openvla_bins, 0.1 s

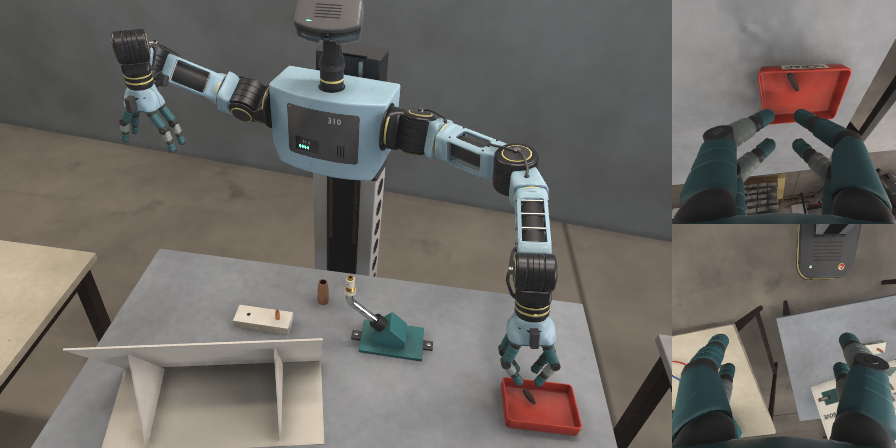R -432 -203 1258, -1 77 64, 94 23 -27, 112, tips 19 -66 131, 19 66 131, -19 66 131, -19 -66 131. L 367 286 1024, 8 92 39, 98 -1 -18, 19, tips 19 18 131, 19 -18 131, -19 -17 131, -19 18 131. Base. Camera 972, 1 -77 -63

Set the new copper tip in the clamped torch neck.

128 128 128 128 128 128 255 128 128 128 128 128 128 128 128 128 128 128 128 109 113 125 131 131 131 45 128 129 128 128 127 128 128 127 127 128 129 128 128 128 128
